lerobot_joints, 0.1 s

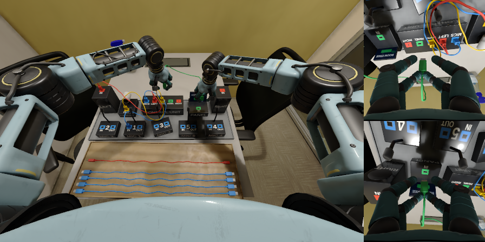R joints 91 22 -108 71 -90 66 132, 596 -114 183, 18 2 -98, -14 99 0, 26, tips 19 -21 131, 19 21 131, -19 9 129, -19 -9 129. L joints 88 24 -93 75 75 -73 -43, 621 94 246, 33 -3 -94, 12 99 1, 26, tips 19 21 131, 19 -21 131, -19 -12 131, -19 5 129. Torso joints 750. Base. Head 0 57. Camera 125 0 686, 54 0 -84, 0 -100 0
{"right_j1.pos": 91.0, "right_j2.pos": 22.3, "right_j3.pos": -108.1, "right_j4.pos": 70.8, "right_j5.pos": -90.5, "right_j6.pos": 65.8, "right_j7.pos": 131.6, "right_grip.pos": 23, "right_thumb_x.pos": 18.6, "right_thumb_y.pos": -21.3, "right_thumb_z.pos": 131.3, "right_index_x.pos": 18.6, "right_index_y.pos": 20.7, "right_index_z.pos": 131.1, "right_middle_x.pos": -18.6, "right_middle_y.pos": 8.7, "right_middle_z.pos": 129.2, "right_ring_x.pos": -18.6, "right_ring_y.pos": -9.1, "right_ring_z.pos": 129.3, "left_j1.pos": 88.0, "left_j2.pos": 23.6, "left_j3.pos": -93.0, "left_j4.pos": 74.7, "left_j5.pos": 74.9, "left_j6.pos": -72.5, "left_j7.pos": -43.1, "left_grip.pos": 23, "left_thumb_x.pos": 18.6, "left_thumb_y.pos": 21.0, "left_thumb_z.pos": 131.2, "left_index_x.pos": 18.6, "left_index_y.pos": -21.4, "left_index_z.pos": 131.4, "left_middle_x.pos": -18.6, "left_middle_y.pos": -12.3, "left_middle_z.pos": 130.8, "left_ring_x.pos": -18.6, "left_ring_y.pos": 5.1, "left_ring_z.pos": 128.7, "t1.pos": 750.4, "forward.pos": 0.0, "left.pos": 0.0, "turn_left.pos": 0.0, "pan.pos": -0.1, "tilt.pos": 57.3}

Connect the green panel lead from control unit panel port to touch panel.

{"right_j1.pos": 87.3, "right_j2.pos": 22.3, "right_j3.pos": -111.4, "right_j4.pos": 74.5, "right_j5.pos": -102.0, "right_j6.pos": 57.2, "right_j7.pos": 147.0, "right_grip.pos": 23, "right_thumb_x.pos": 18.6, "right_thumb_y.pos": -20.6, "right_thumb_z.pos": 131.2, "right_index_x.pos": 18.6, "right_index_y.pos": 20.7, "right_index_z.pos": 131.7, "right_middle_x.pos": -18.6, "right_middle_y.pos": -6.3, "right_middle_z.pos": 121.2, "right_ring_x.pos": -18.6, "right_ring_y.pos": 5.0, "right_ring_z.pos": 122.5, "left_j1.pos": 83.5, "left_j2.pos": 19.8, "left_j3.pos": -97.7, "left_j4.pos": 72.7, "left_j5.pos": 65.5, "left_j6.pos": -63.9, "left_j7.pos": -31.7, "left_grip.pos": 23, "left_thumb_x.pos": 18.6, "left_thumb_y.pos": 21.1, "left_thumb_z.pos": 131.1, "left_index_x.pos": 18.6, "left_index_y.pos": -21.4, "left_index_z.pos": 131.4, "left_middle_x.pos": -18.6, "left_middle_y.pos": 5.4, "left_middle_z.pos": 122.5, "left_ring_x.pos": -18.6, "left_ring_y.pos": -16.4, "left_ring_z.pos": 115.1, "t1.pos": 749.6, "forward.pos": 0.0, "left.pos": 0.0, "turn_left.pos": 0.0, "pan.pos": -0.1, "tilt.pos": 57.3}
